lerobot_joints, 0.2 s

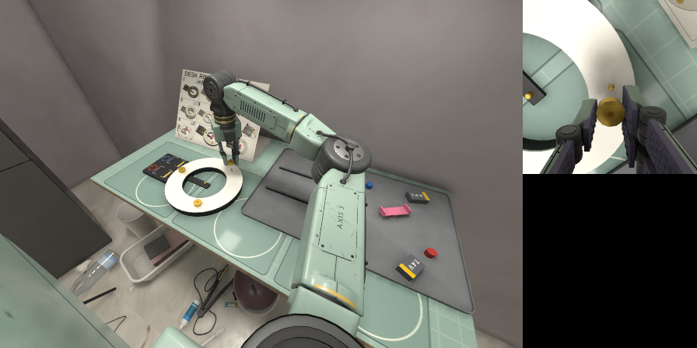R joints -2 97 -80 80 96 -102 -147, 656 393 87, -1 0 -100, 77 -64 -1, 22. Torso joints 587. Base. Head 28 43. Camera 229 39 522, 64 35 -68, 47 -88 0
{"j1.pos": -2.1, "j2.pos": 97.3, "j3.pos": -79.6, "j4.pos": 79.8, "j5.pos": 96.0, "j6.pos": -101.5, "j7.pos": -147.2, "grip.pos": 19, "t1.pos": 587.2, "forward.pos": 0.0, "left.pos": 0.0, "turn_left.pos": 0.0, "pan.pos": 28.3, "tilt.pos": 43.0}

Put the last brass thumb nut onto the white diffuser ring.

{"j1.pos": -2.2, "j2.pos": 96.9, "j3.pos": -79.6, "j4.pos": 79.6, "j5.pos": 95.6, "j6.pos": -101.5, "j7.pos": -150.8, "grip.pos": 10, "t1.pos": 587.1, "forward.pos": 0.2, "left.pos": 0.0, "turn_left.pos": 0.0, "pan.pos": 28.3, "tilt.pos": 43.0}
